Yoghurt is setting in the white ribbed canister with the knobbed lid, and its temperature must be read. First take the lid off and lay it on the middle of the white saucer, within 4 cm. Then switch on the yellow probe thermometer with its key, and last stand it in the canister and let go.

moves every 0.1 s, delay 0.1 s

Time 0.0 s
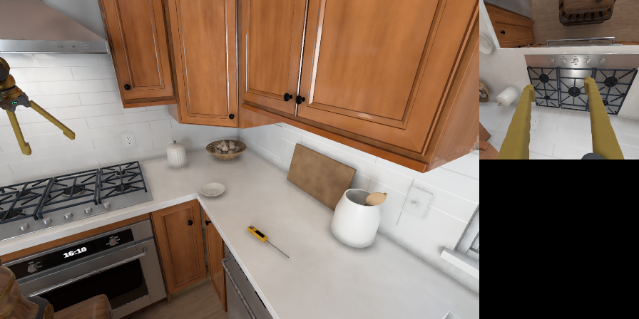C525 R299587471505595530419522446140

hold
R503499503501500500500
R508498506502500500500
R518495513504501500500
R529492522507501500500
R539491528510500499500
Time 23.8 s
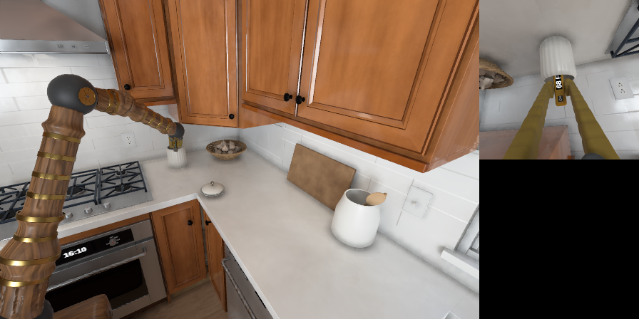C525 R389639609472554579406500467031

hold
hold
hold
hold
hold
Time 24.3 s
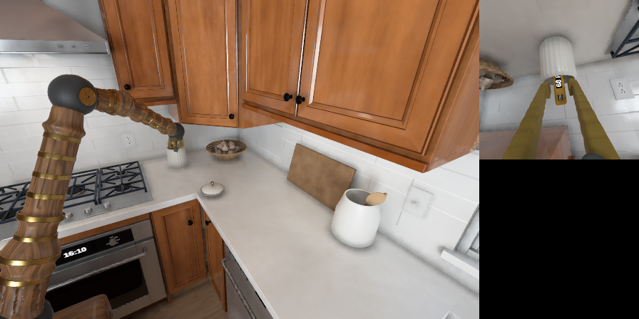C525 R389639609472554579406500467055

hold
hold
R501497495
R503493490
R507487482
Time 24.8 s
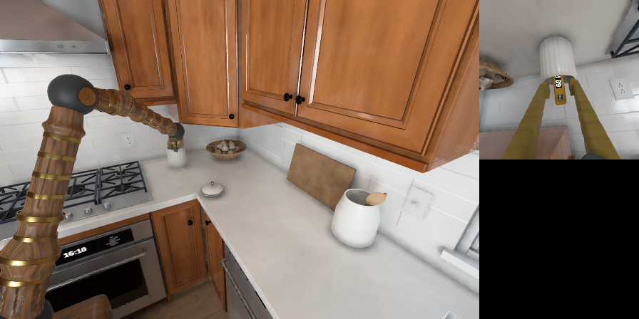C525 R389639608472554579406500467056

R509483475499500500529
R511478468
R512476466
R512476465
R512478468
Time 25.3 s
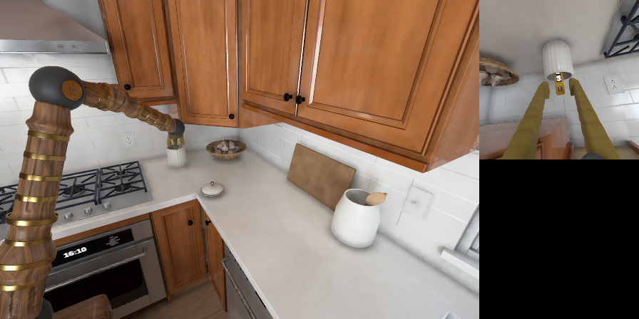C525 R394629594472554579406500467061

R509483475
R505489484
R502495493
hold
R500499500500500500500
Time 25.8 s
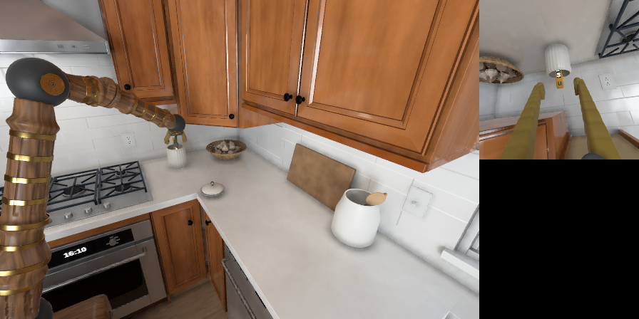C525 R398622583472554579406500467085

hold
hold
hold
hold
hold
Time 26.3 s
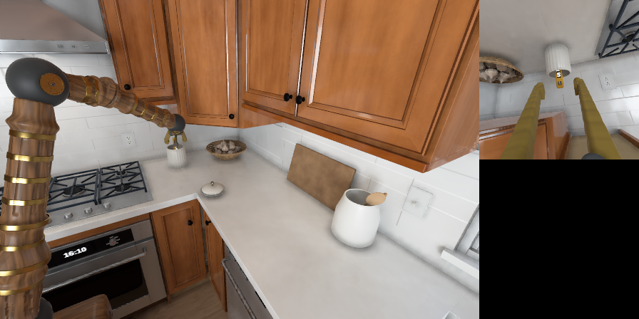C525 R398622583472554579406500467085

hold
hold
hold
hold
hold
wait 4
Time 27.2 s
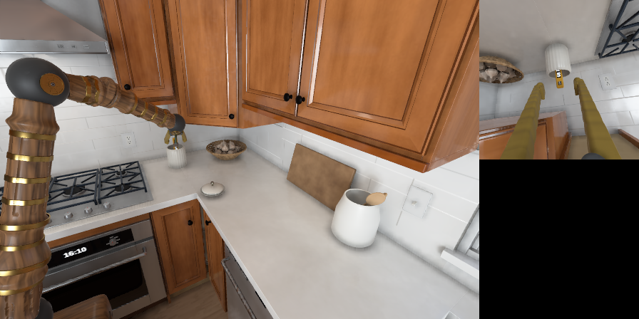C525 R398622583472554579406500467085

hold
hold
hold
hold
hold
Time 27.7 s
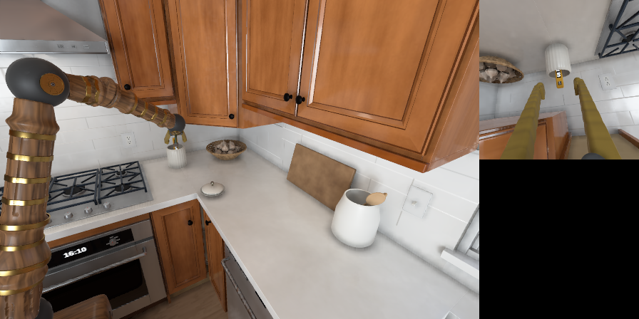C525 R398622583472554579406500467085

done
